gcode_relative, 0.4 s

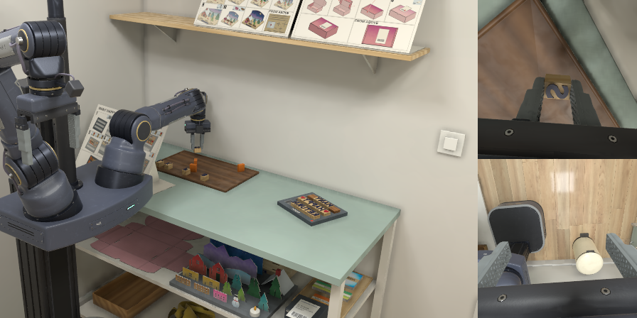R 387 -401 501, 0 0 -100, 0 -100 0, 110. L -80 804 60, 0 0 -100, 67 74 0, 29. Base. Camera 1219 -1094 892, -46 81 -36, 86 51 5

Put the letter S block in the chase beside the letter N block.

T2 G91 G1 X62.9 Y-21.4 Z17.9 A0.1 B-0.1 C1.8 S21.1
